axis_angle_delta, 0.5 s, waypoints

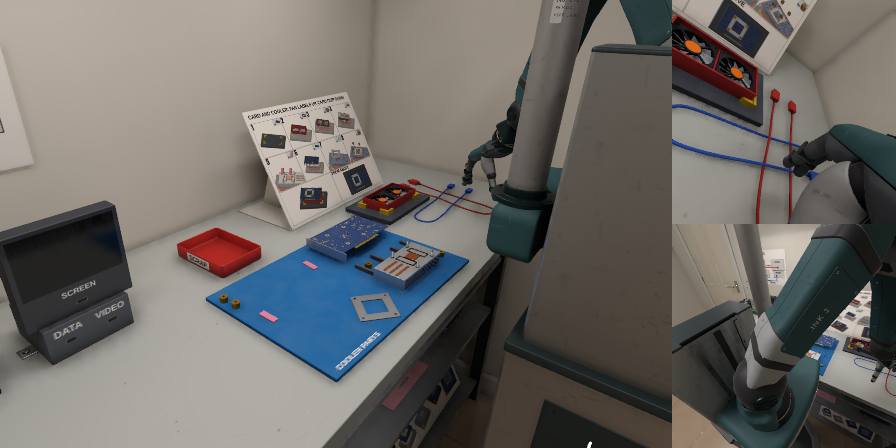R 357 377 86, 8 -6 -99, 52 85 -1, 96, tips 15 -12 123, 21 104 125, 4 106 125. Base. Camera -698 22 478, 71 55 -43, 62 -79 2

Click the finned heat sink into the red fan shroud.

position: -0.1 0.0 0.0; rotation: 0.42 -0.74 0.53 0.1; thumb: 0.0 0.0 0.1; index: 0.0 0.2 0.0; middle: 0.0 0.0 0.0
base: -11.8 0.0 0.0
